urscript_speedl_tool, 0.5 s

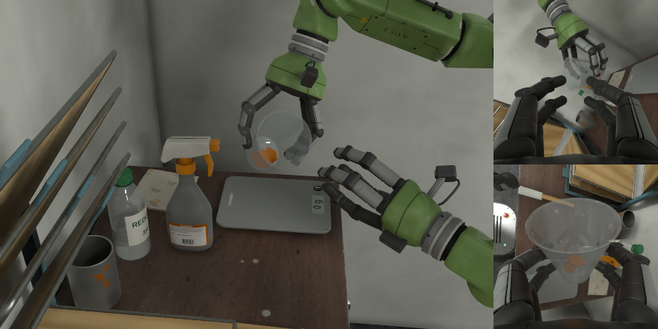R 38 435 733, -34 87 -35, -93 -37 0, 65, tips 18 -41 146, 18 40 147, -18 36 146, -18 -37 146. L 128 417 629, -73 -14 67, 25 86 44, 29, tips 18 23 147, 18 -22 147, -18 -22 146, -18 22 146. Camera 659, 0 54 84, 100 0 0

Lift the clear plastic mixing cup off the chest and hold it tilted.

speedl(in_tool([-0.028, 0.022, -0.048, -0.01, -0.26, -0.65]), a=5) # right
rq_move(153) # right
set_thumb([0.000, 0.000, 0.000]) # right
set_index([0.000, 0.000, 0.000]) # right
set_middle([0.000, 0.000, 0.000]) # right
set_ring([0.000, 0.000, 0.000]) # right
speedl(in_tool([0.000, 0.000, 0.000, 0.00, 0.00, 0.00]), a=5) # left
rq_move(196) # left
set_thumb([0.000, 0.000, 0.000]) # left
set_index([0.000, 0.000, 0.000]) # left
set_middle([0.000, 0.000, 0.000]) # left
set_ring([0.000, 0.000, 0.000]) # left
